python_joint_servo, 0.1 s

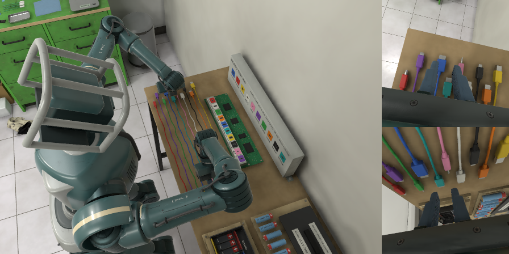R joints 104 7 -123 101 -83 92 -3, 389 -118 53, 1 -58 -82, 100 1 0, 22. L joints 100 65 -121 122 -117 99 -32, 365 402 52, 0 58 -82, 100 -1 0, 25. Torso joints 342. Base. Camera 155 -513 1112, 19 53 -82, 94 -33 0
right.servo_j([1.821, 0.125, -2.151, 1.763, -1.440, 1.609, -0.055])
right.gripper.move(0.022)
left.servo_j([1.738, 1.143, -2.107, 2.121, -2.047, 1.730, -0.558])
left.gripper.move(0.025)
torso.move(0.342)
base.move(0.000, 0.000, 0.000)

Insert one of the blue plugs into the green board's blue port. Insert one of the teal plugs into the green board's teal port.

right.servo_j([1.820, 0.122, -2.153, 1.761, -1.441, 1.611, -0.052])
left.servo_j([1.736, 1.146, -2.107, 2.116, -2.046, 1.725, -0.558])
